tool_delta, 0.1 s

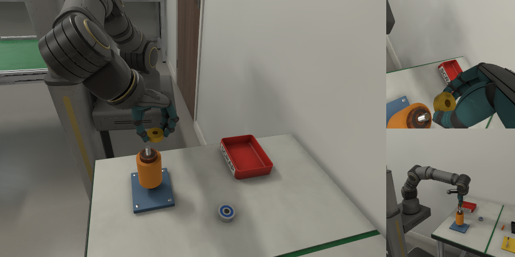R -62 298 368, 0 100 0, 79 0 61, 27, tips 12 19 105, 18 58 105, 3 58 106. Camera 467, 3 61 79, 100 -4 0

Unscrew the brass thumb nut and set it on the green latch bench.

R493538518500500532485t502517496i499489497m500493498
